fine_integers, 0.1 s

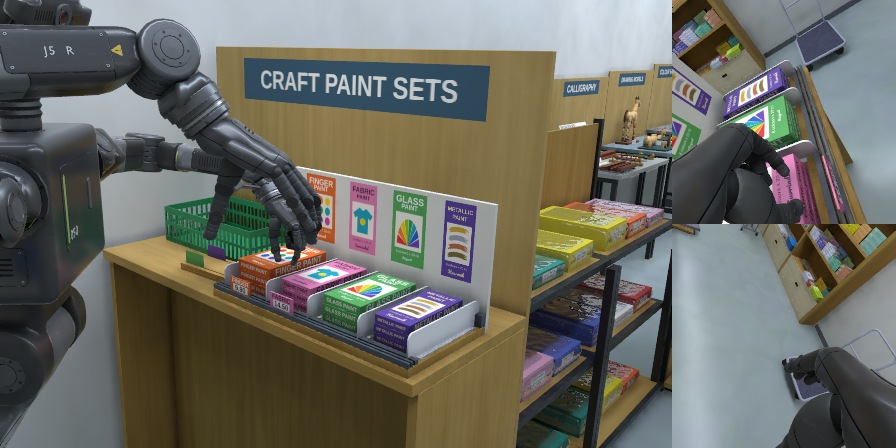R 383 -326 405, 0 0 -100, 100 0 0, 96, tips 15 -12 123, 21 106 124, 4 106 125, -13 107 122, -28 104 102. L 412 353 146, -5 -7 -100, -83 56 0, 15, tips 15 -26 124, 15 -68 126, 6 -43 74, -10 -40 66, -21 -39 60. Base. Camera 414 -1066 613, 8 96 -26, 100 -7 2
38287,-32624,40452,-22204,-22206,-21,9600,1497,-1206,12306,2110,10565,12424,396,10633,12532,-1253,10669,12162,-2814,10436,10223,41219,35293,14595,14377,-27089,535,1504,1500,-2561,12439,1491,-6788,12569,613,-4342,7426,-953,-4013,6560,-2139,-3914,5980,0,0,0

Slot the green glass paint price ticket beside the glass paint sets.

38244,-32609,40466,-22207,-22208,-26,9600,1492,-1200,12307,2112,10562,12425,393,10631,12533,-1256,10666,12164,-2816,10434,10224,36566,40324,15129,11581,-28436,181,1544,1512,-2479,12440,1478,-6776,12567,575,-4352,7344,-951,-4005,6518,-2082,-3899,5920,0,-8,-2
